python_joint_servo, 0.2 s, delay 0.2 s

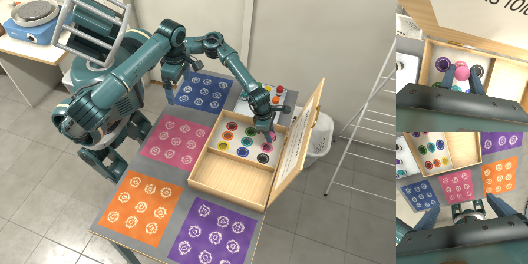R joints 140 16 -97 86 -42 100 -109, 352 -23 405, 0 0 -100, 0 -100 0, 110. L joints 98 16 -109 59 -88 66 -136, 660 122 107, 33 0 -94, 0 -100 0, 32. Torso joints 357. Base. Camera 710 -641 1091, -27 55 -79, 92 38 -5
right.servo_j([2.448, 0.283, -1.694, 1.504, -0.737, 1.754, -1.894])
right.gripper.move(0.110)
left.servo_j([1.714, 0.283, -1.896, 1.023, -1.538, 1.151, -2.375])
left.gripper.move(0.032)
torso.move(0.357)
base.move(0.000, 0.000, 0.000)

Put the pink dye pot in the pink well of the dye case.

right.servo_j([2.449, 0.283, -1.694, 1.501, -0.737, 1.756, -1.895])
left.servo_j([1.674, 0.277, -1.926, 1.023, -1.556, 1.094, -2.356])
left.gripper.move(0.024)
torso.move(0.355)
